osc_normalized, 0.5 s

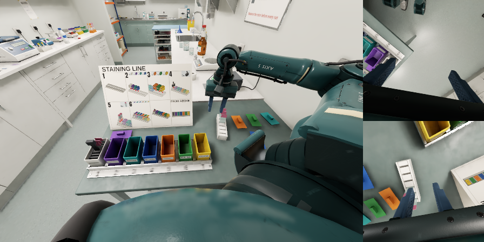R 353 -402 136, -2 2 -100, 69 72 0, 38. L 345 233 282, 0 0 -100, 0 100 0, 110. Base. Head -34 45. Camera 97 -46 469, 59 -40 -70, -57 -82 0

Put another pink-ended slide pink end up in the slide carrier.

[-0.108, -0.307, -0.102, 0.010, -0.005, -0.029, 0.30, 0.000, 0.000, 0.000, 0.000, 0.000, 0.000, -1.00, 0.000, 0.000, 0.000, 0.000, 0.000]
